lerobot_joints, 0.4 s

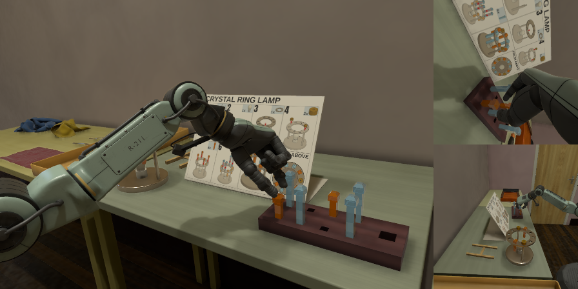R joints 2 24 92 -17 -68 -32, 755 -104 107, 16 -58 -80, 96 28 0, 13, tips 20 33 149, 20 79 150, 8 52 89, -14 48 80. Torso joints 630. Base. Camera 297 -530 397, 56 77 -29, 79 -61 -9
{"j1.pos": 2.3, "j2.pos": 24.0, "j3.pos": 91.7, "j4.pos": -16.6, "j5.pos": -68.4, "j6.pos": -31.8, "grip.pos": 12, "thumb_x.pos": 19.8, "thumb_y.pos": 33.2, "thumb_z.pos": 149.0, "index_x.pos": 20.4, "index_y.pos": 79.1, "index_z.pos": 150.3, "middle_x.pos": 8.4, "middle_y.pos": 52.5, "middle_z.pos": 89.3, "ring_x.pos": -13.5, "ring_y.pos": 48.1, "ring_z.pos": 79.5, "t1.pos": 630.1, "forward.pos": 0.0, "left.pos": 0.0, "turn_left.pos": 0.0}

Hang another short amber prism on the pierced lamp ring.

{"j1.pos": 2.2, "j2.pos": 23.7, "j3.pos": 91.3, "j4.pos": -16.7, "j5.pos": -67.5, "j6.pos": -31.7, "grip.pos": 12, "thumb_x.pos": 19.8, "thumb_y.pos": 33.3, "thumb_z.pos": 148.9, "index_x.pos": 19.5, "index_y.pos": 79.3, "index_z.pos": 150.3, "middle_x.pos": 8.3, "middle_y.pos": 52.7, "middle_z.pos": 89.3, "ring_x.pos": -13.6, "ring_y.pos": 48.1, "ring_z.pos": 79.6, "t1.pos": 630.1, "forward.pos": -0.1, "left.pos": 0.0, "turn_left.pos": 0.0}
